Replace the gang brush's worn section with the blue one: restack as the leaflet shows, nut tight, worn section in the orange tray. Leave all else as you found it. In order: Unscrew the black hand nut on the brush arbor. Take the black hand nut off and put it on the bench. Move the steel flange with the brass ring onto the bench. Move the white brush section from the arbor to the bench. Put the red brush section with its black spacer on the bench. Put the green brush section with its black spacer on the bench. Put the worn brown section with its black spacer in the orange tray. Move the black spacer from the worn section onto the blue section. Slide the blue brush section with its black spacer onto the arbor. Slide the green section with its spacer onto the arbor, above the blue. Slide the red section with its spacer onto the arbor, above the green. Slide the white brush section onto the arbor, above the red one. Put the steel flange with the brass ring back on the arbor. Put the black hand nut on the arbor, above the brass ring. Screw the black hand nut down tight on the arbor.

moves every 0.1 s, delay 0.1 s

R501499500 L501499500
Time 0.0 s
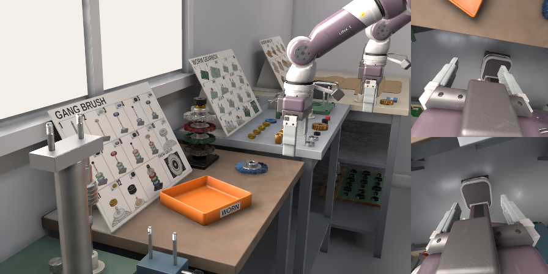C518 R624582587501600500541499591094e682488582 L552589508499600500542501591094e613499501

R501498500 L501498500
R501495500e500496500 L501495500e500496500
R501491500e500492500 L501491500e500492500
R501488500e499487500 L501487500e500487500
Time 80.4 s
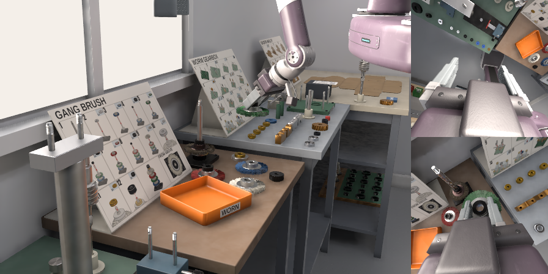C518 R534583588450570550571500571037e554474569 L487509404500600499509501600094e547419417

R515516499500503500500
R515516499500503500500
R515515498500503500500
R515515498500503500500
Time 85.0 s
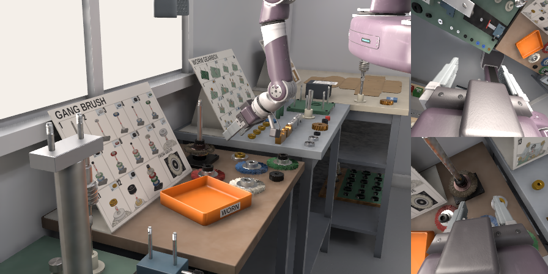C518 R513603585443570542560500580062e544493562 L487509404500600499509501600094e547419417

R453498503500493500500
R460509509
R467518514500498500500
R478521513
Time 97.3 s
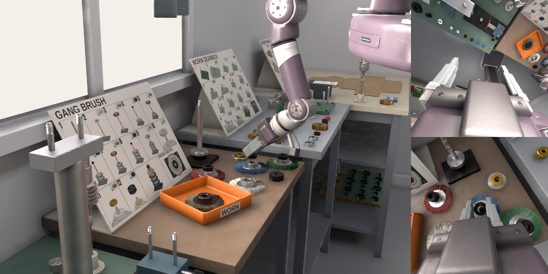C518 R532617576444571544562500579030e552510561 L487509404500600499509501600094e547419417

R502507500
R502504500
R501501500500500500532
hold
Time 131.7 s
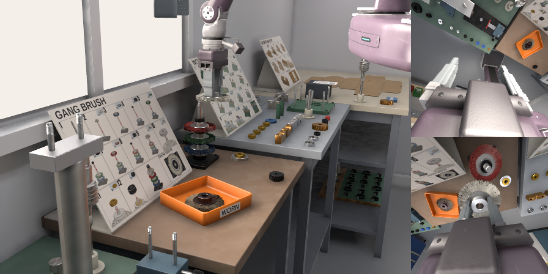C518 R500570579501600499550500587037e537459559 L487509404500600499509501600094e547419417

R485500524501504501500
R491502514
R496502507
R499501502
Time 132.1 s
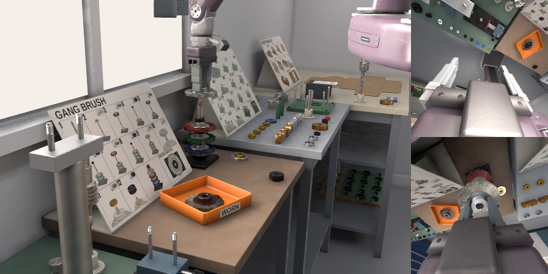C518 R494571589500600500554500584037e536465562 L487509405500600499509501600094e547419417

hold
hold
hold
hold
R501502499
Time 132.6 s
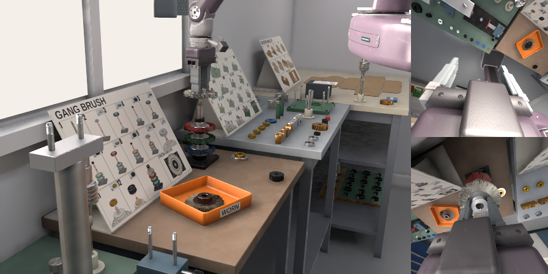C518 R494571589500600500554500584037e536465562 L487509404500600499509501600094e547419417

R502506499
R502509499
R501510500
R501511500
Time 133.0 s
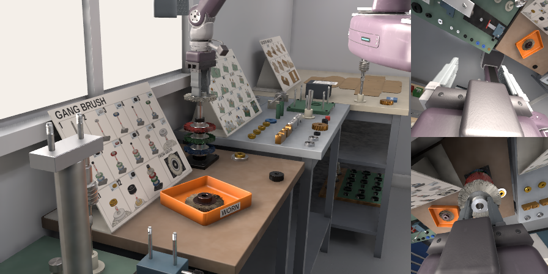C518 R494575589500600500554500584037e536468563 L487509404500600499509501600094e547419417

R501512499
R501513499
R501515499
R501517500
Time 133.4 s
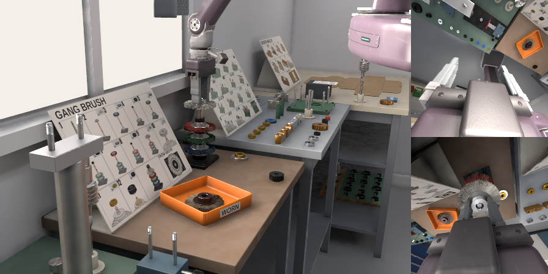C518 R494581589500600500554500584037e535474563 L487509404500600499509501600094e547419417

R501518500
R501516500
R501511499
hold
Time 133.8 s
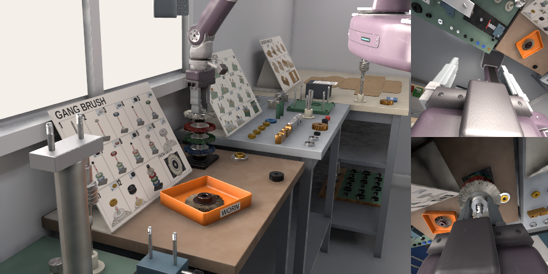C518 R494588589500600500554500584037e534480563 L487509404500600499509501600094e547419417

R502501500
hold
hold
R501500500500500500525
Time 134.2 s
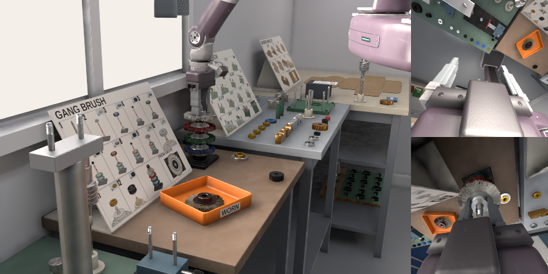C518 R494589589500600500554500584037e535481564 L487509404500600499509501600094e547419417

hold
hold
hold
R501498499
hold
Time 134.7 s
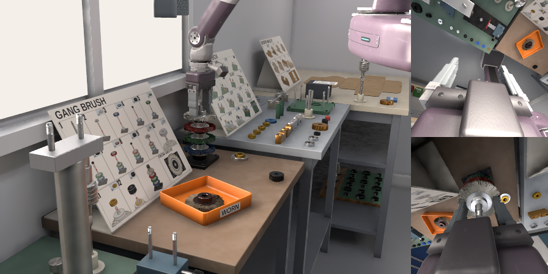C518 R494589589500600500554500584062e535481564 L487509405500600499509501600094e547419417

hold
hold
R501493499
R501485499
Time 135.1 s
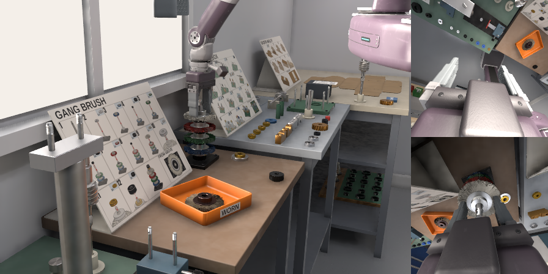C518 R494588589500600500554500584062e535480563 L487509404500600499509501600094e547419417

R501473499
R502464500500500500516
R509466499
R519477498500502499500
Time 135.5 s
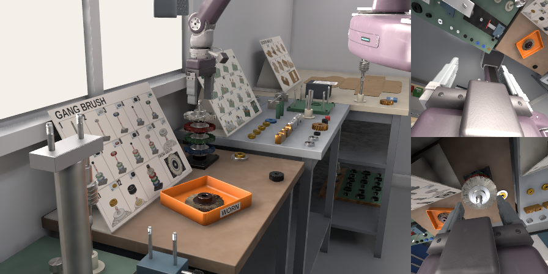C518 R495576589499600500554500584078e536468563 L487509404500600499509501600094e547419417

R532491499500504499500
R543504500499505499500
R547518503499506500500
R544529506500507500500
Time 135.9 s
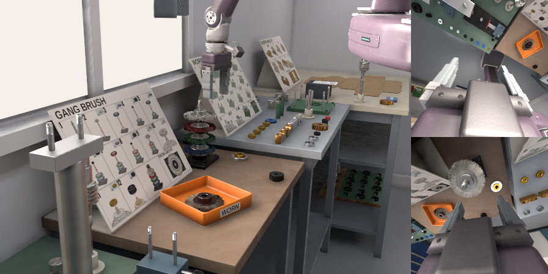C518 R510577590500600500559500580078e542462566 L487509404500600499509501600094e547419417

R536539508500507499500
R527545510500507499500
R520549512501507500500
R516549513501506500500
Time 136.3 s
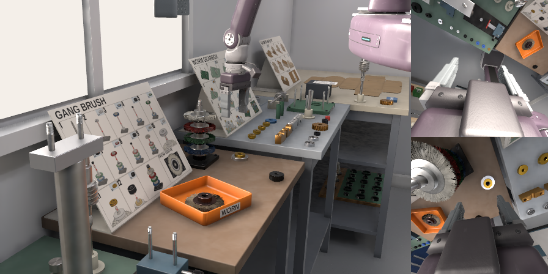C518 R522595594500600499567500574078e545475573 L487509404500600499509501600094e547419417

R513547512501506500500
R510541510501505501500
R507530506
R503518503
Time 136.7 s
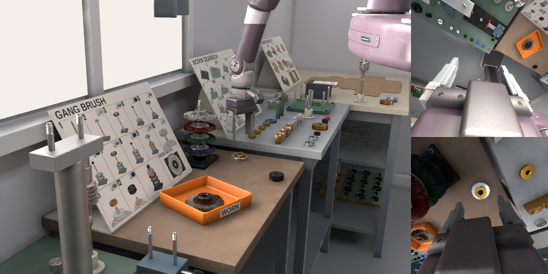C518 R527613598500600499572500569078e548492577 L487509405500600499509501600094e547419417

R501508501
hold
hold
hold
hold
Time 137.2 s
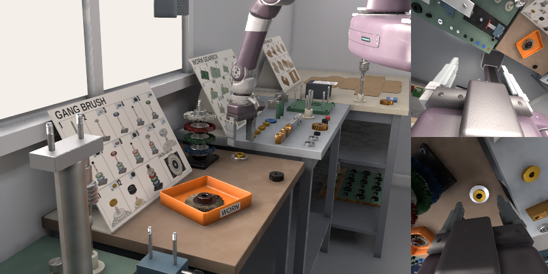C518 R527615598500600500572500569078e548495576 L487509404500600499509501600094e547419417

R500503500
R500509500
R501517499
R501521499
R501520499
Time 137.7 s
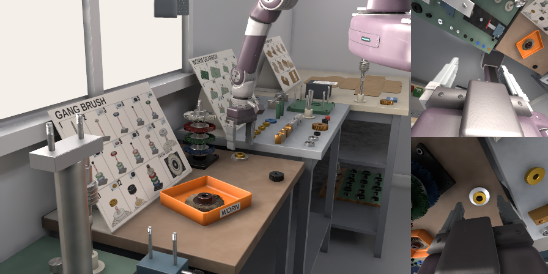C518 R527621599500600500572500569078e549502576 L487509404500600499509501600094e547419417

R501515499
R501511499
R501508499
R500504500
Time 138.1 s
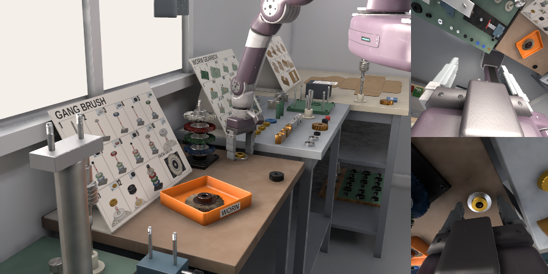C518 R527627599500600500572500569078e550509575 L487509405500600499509501600094e547419417

hold
R501499499
R502499499500501500460
R501499499500501500460
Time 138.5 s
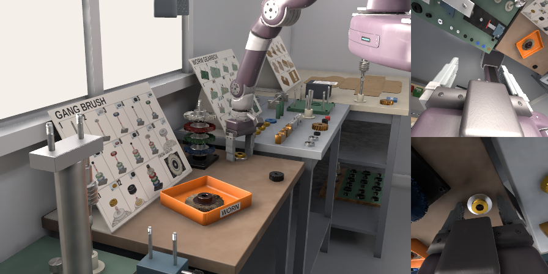C518 R527628598500600500572500569077e550509575 L487509405500600499509501600094e547419417

R500499499500500500460
R500499499500499500490
R501499500500500500490
R501499500500500500490
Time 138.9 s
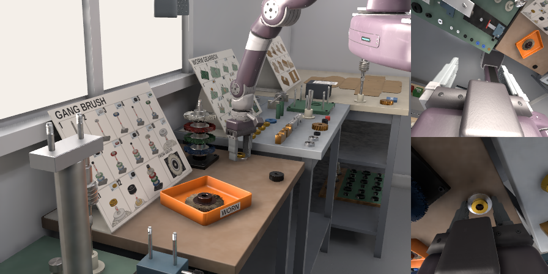C518 R527628599500600500572500569054e550509574 L487509405500600499509501600094e547419417

hold
R501499499
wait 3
R501493499
R501484499
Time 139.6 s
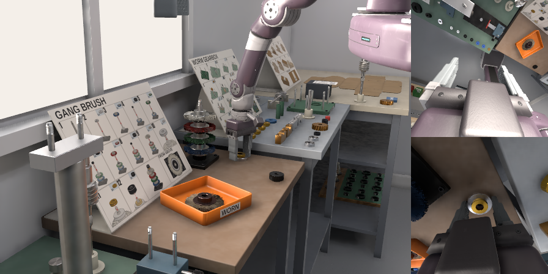C518 R527628598500600500572500569054e550508575 L487509405500600499509501600094e547419417

R500469500
R500456500
R500447500500498499500
R500443500500495499500
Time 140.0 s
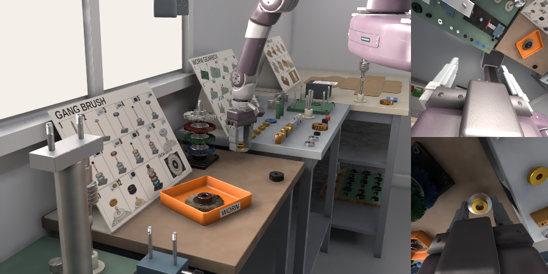C518 R527614599500600500572500569054e548491576 L487509405500600499509501600094e547419417

R501441499499494500500
R501441499499495500500
R501442500499495499500
R499447500500495499500
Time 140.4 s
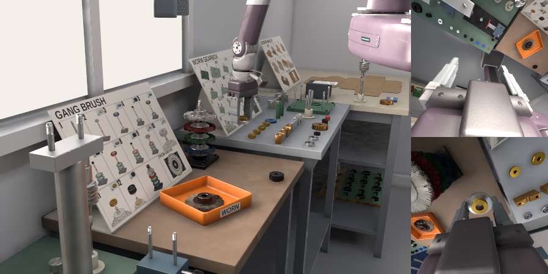C518 R527591598500600500567500575054e549468575 L487509405500600499509501600094e547419417

R496458498500496500500
R492469497499497500500
R486479496499497500500
R479486494500497500500
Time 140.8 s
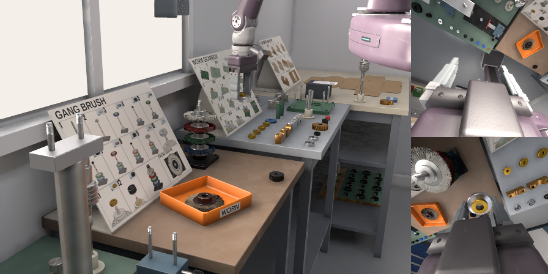C518 R524575598500600500562500578054e550458572 L487509404500600499509501600094e547419417

R468492491500496500500
R458495489500496500500
R453498487500496500500
R454499487500496501500
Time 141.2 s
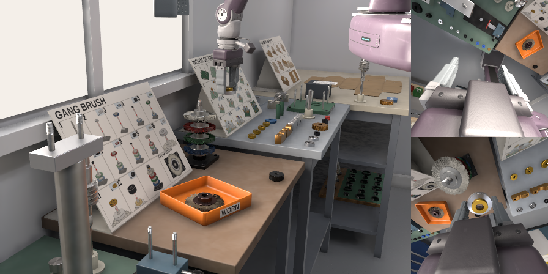C518 R510572594501600500558500581054e542461566 L487509405500600499509501600094e547419417

R462499489500496501500
R472500491500497501500
R484501494
R493502498
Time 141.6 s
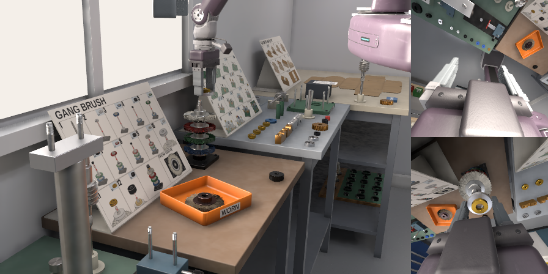C518 R495573590501600500554500584054e536467563 L487509404500600499509501600094e547419417

R498501499
hold
hold
hold
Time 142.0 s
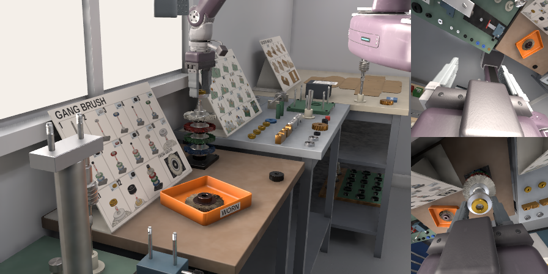C518 R494574589500600500554500584054e536468562 L487509404500600499509501600094e547419417

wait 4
R502501499
R502504499
R502507499
R501509499
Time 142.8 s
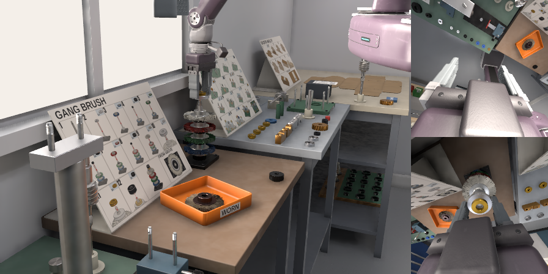C518 R494576589500600500554500584054e536470563 L487509404500600499509501600094e547419417

R501510499501499501500
R501509499
R501510499500500500500
R501512499
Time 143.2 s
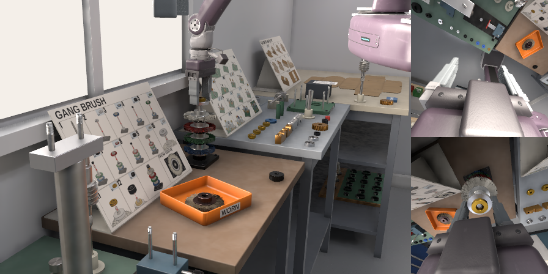C518 R494581589500600500553500585054e535474563 L487509404500600499509501600094e547419417

R501510500
R501507500
R502503500
hold
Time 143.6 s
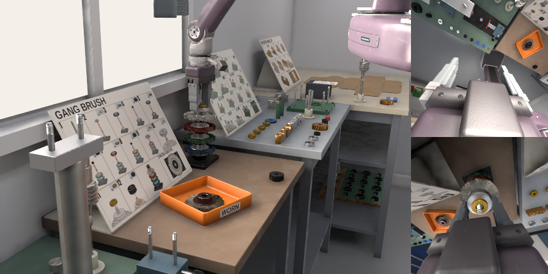C518 R494585589500600500554500584054e535478563 L487509404500600499509501600094e547419417

hold
R501499499500500500524
hold
hold
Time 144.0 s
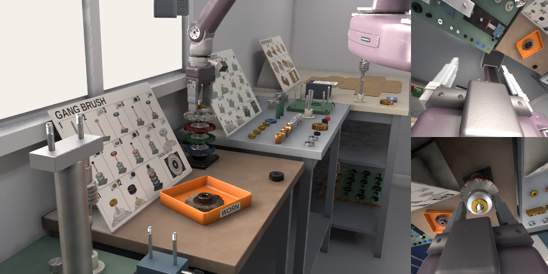C518 R494585589500600500554500584078e535478563 L487509404500600499509501600094e547419417

R501499500
hold
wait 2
R501492499
R502484499
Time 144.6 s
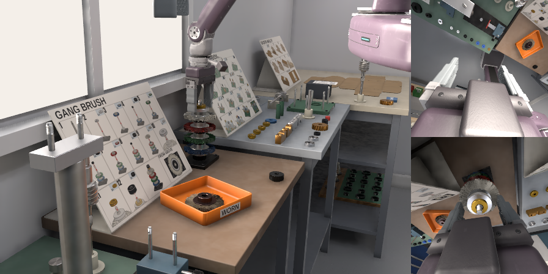C518 R494585589500600500554500584078e535477563 L487509404500600499509501600094e547419417

R502475499
R504471498500500500486
R510481493
R519498488
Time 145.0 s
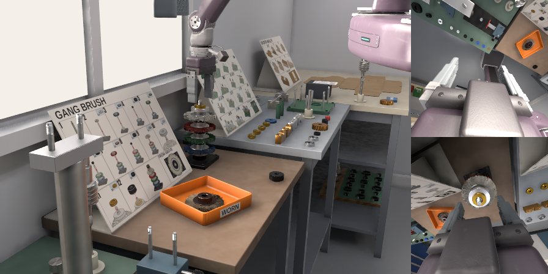C518 R495575589500600500554500584064e537467562 L487509404500600499509501600094e547419417

R528513482
R536522477e501494499 Le500501500
R541527473
R543528473
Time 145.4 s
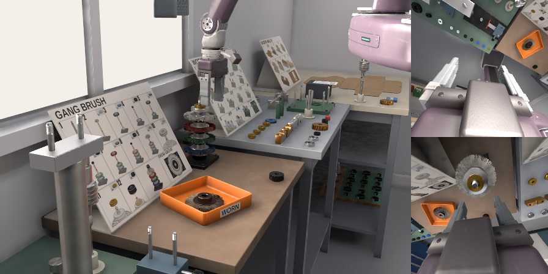C518 R507582581500600500554500584064e538464561 L487509404500600499509501600094e547419417

R543528473
R543529472
R541528472
R542528473
